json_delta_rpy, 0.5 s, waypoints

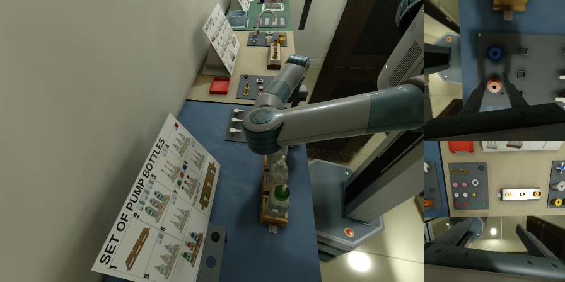R 440 -382 276, 0 0 -100, 0 -100 0, 128. L 423 42 20, 0 1 -100, 94 35 0, 55. Base. Camera 441 742 662, 28 -58 -77, -93 -36 -7

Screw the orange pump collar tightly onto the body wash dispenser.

{"right": {"position": {"x": -0.3, "y": -0.1, "z": 0.1}, "rotation": {"roll": 0.0, "pitch": -0.1, "yaw": 0.0}}, "left": {"position": {"x": 0.1, "y": -0.3, "z": -2.1}, "rotation": {"roll": 0.0, "pitch": -0.1, "yaw": 0.0}, "grip": 0.12}, "base": {"forward": 0.0, "left": -0.1, "turn_left": 0.0}}
